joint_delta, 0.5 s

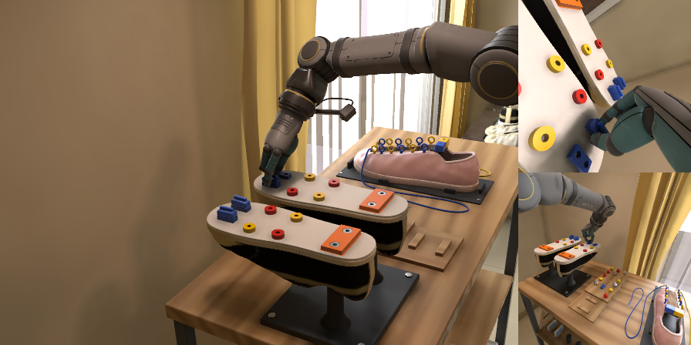R joints -3 53 -16 50 56 75 -115, 637 68 172, 28 3 -96, 0 100 3, 4, tips 10 29 104, 13 53 105, 5 38 52. Torso joints 582. Base. Camera 142 851 612, 50 -76 -42, -85 -53 -6

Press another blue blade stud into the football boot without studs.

R531429494553485541477509t503493501i500504500m500499506 B500500500
